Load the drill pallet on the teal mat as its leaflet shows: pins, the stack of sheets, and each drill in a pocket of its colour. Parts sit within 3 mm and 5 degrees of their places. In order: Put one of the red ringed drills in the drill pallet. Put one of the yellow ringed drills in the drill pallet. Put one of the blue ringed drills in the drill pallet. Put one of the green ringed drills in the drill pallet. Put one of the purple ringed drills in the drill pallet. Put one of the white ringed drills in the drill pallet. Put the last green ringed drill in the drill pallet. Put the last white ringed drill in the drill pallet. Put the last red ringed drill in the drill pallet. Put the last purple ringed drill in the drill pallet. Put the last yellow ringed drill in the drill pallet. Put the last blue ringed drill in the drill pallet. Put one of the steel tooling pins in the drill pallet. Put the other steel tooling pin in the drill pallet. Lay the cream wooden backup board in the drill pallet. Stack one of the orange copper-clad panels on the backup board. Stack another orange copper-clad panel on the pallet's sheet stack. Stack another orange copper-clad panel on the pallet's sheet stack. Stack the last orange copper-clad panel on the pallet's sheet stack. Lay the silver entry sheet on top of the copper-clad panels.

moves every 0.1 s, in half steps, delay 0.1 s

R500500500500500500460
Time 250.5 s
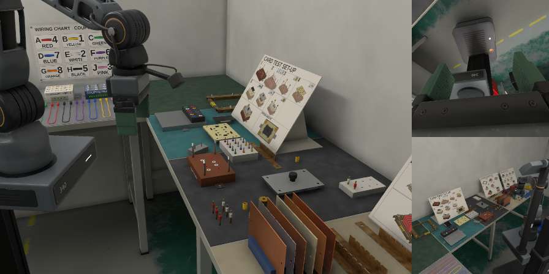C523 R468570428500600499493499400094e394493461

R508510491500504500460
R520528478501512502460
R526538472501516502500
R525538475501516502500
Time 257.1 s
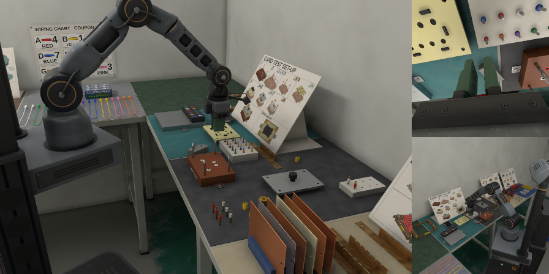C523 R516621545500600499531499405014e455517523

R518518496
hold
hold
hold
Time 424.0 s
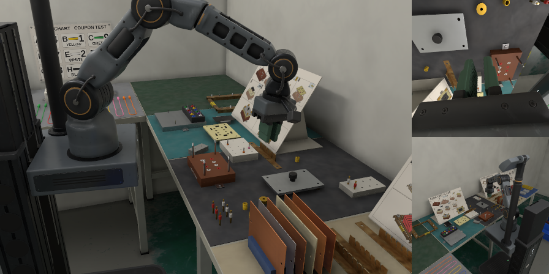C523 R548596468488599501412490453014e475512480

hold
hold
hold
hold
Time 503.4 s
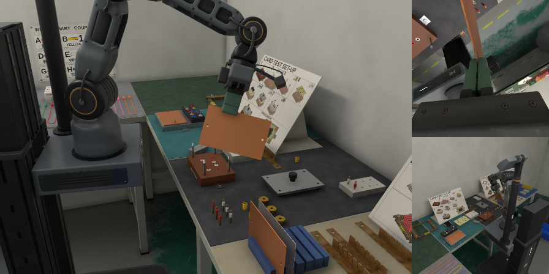C523 R519574459474589462513465407000e453496487

R479498539494464515500
R479496539494464513500
R479498539496464512500
R481498538494464515500
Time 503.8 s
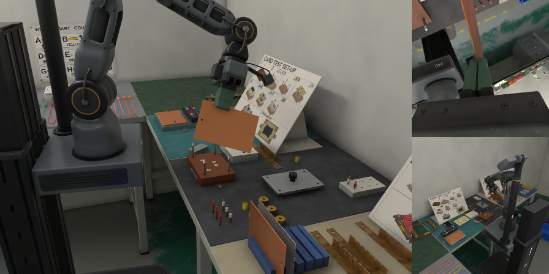C523 R514573467478585452540463416000e448495490

R481498538494464515500
R484498539494464515500
R482498540496462514500
R482498540496462514500
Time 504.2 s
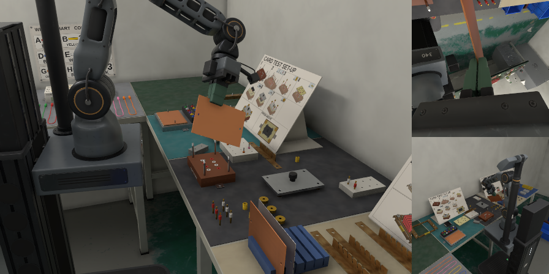C523 R511573474482581444562465429000e445494492

R481500538494464513500
R483500536492464513500
R484500535491464511500
R484500535491464511500
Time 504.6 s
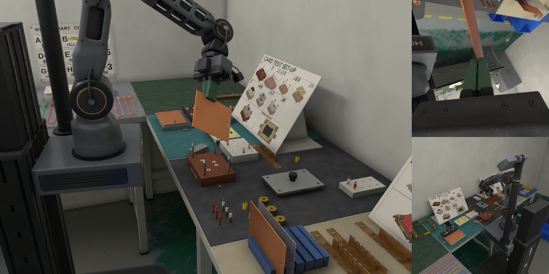C523 R507573483492576436583470454000e440493494

R484500535489464512500
R485500537490464514500
R485502537490466514500
R484502535489466512500
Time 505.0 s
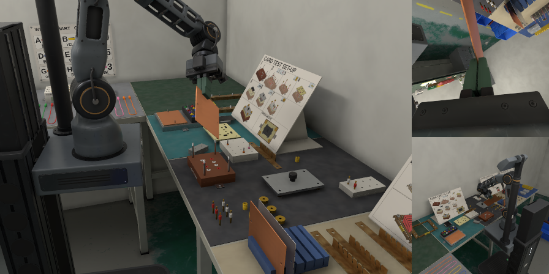C523 R504573491503571430595476479000e437493495

R484500535491464511500
R484500535491464511500
R485502537490464514500
R487502536490464514500
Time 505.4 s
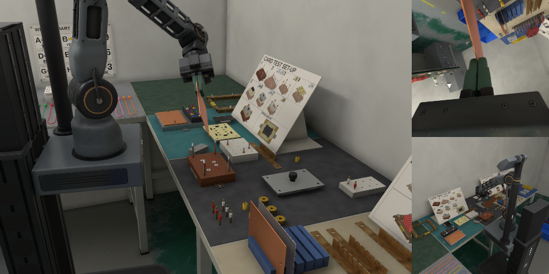C523 R501573498514567427598482503000e435492495

R487502536489464512500
R485502537489464510500
R486502539487466511500
R486502539484466510500
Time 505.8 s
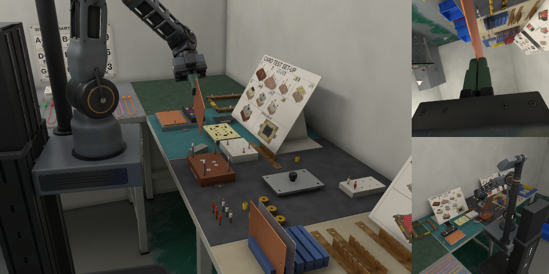C523 R498573505528563427595492530000e433492495

R485504537482466510500
R485504537484466510500
R486504539484466510500
R486504539484466508500
